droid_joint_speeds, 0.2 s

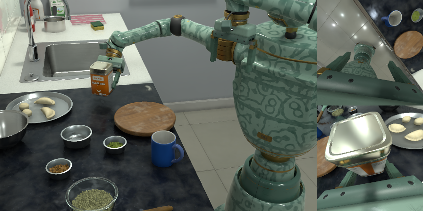R joints 98 109 -95 88 152 -60 -49, 417 -610 65, 70 32 -65, 42 -91 0, 73. L joints 146 1 -95 73 -89 124 -150, 410 -46 322, 0 0 -100, 0 -100 0, 110. Torso joints 258. Camera 1326 455 736, -67 -56 -48, -65 76 2

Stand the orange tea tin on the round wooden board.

[-0.03, -0.02, 0.04, 0.16, -0.01, -0.04, 0.01, 0.42, 0.00, 0.00, 0.00, 0.00, 0.00, 0.00, 0.00, 0.00, 0.000]
